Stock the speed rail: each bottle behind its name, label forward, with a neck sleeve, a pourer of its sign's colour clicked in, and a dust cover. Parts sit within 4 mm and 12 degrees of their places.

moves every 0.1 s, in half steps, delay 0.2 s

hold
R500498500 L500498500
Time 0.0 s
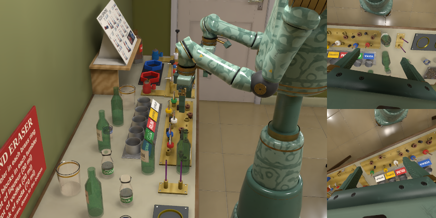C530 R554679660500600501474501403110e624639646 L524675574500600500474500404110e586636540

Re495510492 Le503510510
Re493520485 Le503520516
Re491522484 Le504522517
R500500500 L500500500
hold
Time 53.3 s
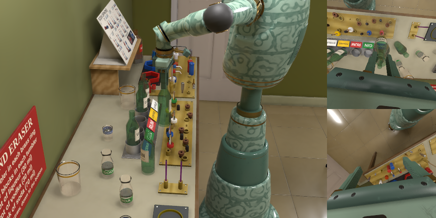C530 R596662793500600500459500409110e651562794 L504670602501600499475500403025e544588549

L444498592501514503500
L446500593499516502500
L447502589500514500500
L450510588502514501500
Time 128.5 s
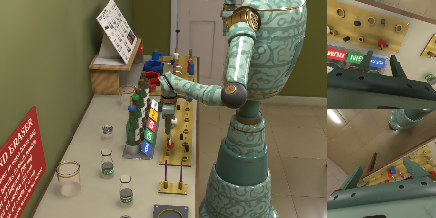C530 R596677793500600500459500409110e646570793 L509720599501600500492500400047e566656555

hold
hold
L497520501
L497544503
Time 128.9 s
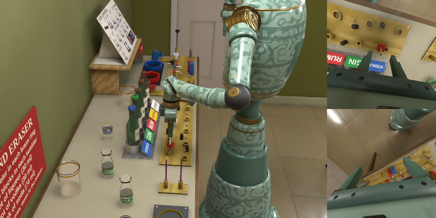C530 R596677793500600500459500409110e646570793 L512724599501600500492500400047e569658556

L499554502
L500552500
L500550500
L502544501
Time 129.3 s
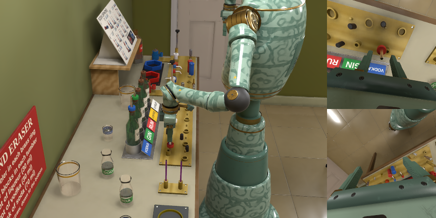C530 R596677793500600500459500409110e646570793 L511732599501600500492500400047e569662559

L502526501
hold
hold
L500498500499500502460
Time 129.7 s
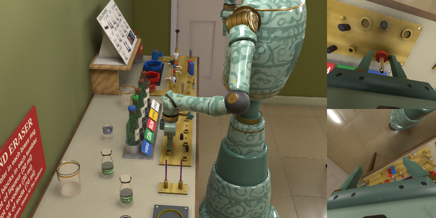C530 R596677793500600500459500409110e646570793 L512741599501600500492500400047e571666563

L500498500500500500460
L500500500500500500460
hold
hold
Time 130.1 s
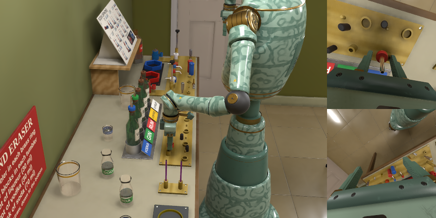C530 R596677793500600500459500409110e646570793 L512741600500600500492500400047e571666563

L500498500500500500467
Le503506503
hold
hold
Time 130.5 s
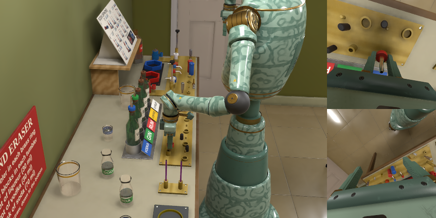C530 R596677793500600500459500409110e646570793 L511741600500600500492500400029e571667563

hold
hold
hold
L500472500
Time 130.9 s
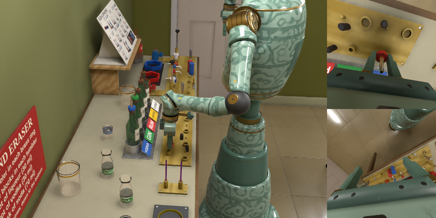C530 R596677793500600500459500409110e646570792 L511741600500600500492500400029e571667563

L499442502
L492422510
L483412523
L472414541
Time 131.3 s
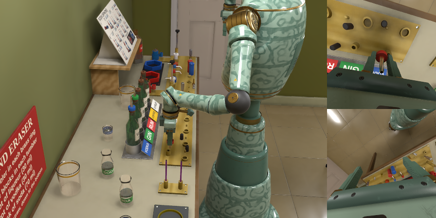C530 R596677793500600500459500409110e646571792 L511735600500600500492500400029e570664560

L463420552e430480506
L458428559e423486518
L458434561e422488524
L457434563e422490532
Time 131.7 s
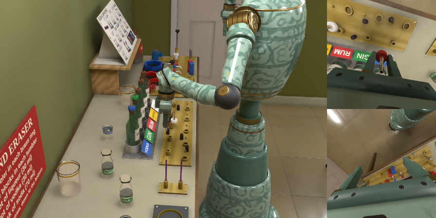C530 R596677793500600500459501409110e646570792 L506716608500600499492499400029e558658558

L456436567e422492541
L456438567e427490547
L454438566502500501500e429488552
L453442568e431486557
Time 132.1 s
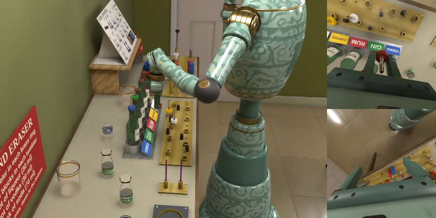C530 R596677793500600500459501409110e646571792 L498704620500600499492499400029e541656566

L451444569e433486565
L447454572
L447466572
L453482561
